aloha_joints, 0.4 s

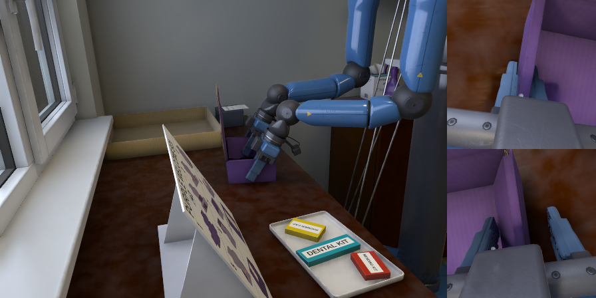R joints -17 -6 96 -9 -58 20, 504 -118 32, 54 3 -84, 0 -100 -3, 65. L joints -20 -4 93 -12 -60 23, 504 102 25, 52 -1 -85, -1 -100 0, 13. Torso joints 718. Base. Camera 596 1161 503, -1 -94 -34, -100 3 -5
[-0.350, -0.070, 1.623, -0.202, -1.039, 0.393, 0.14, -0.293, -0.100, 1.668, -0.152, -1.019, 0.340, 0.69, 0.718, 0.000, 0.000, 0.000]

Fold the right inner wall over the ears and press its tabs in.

[-0.355, -0.075, 1.606, -0.219, -0.994, 0.416, 0.00, -0.310, -0.095, 1.655, -0.201, -1.021, 0.377, 0.69, 0.718, 0.000, 0.000, 0.000]
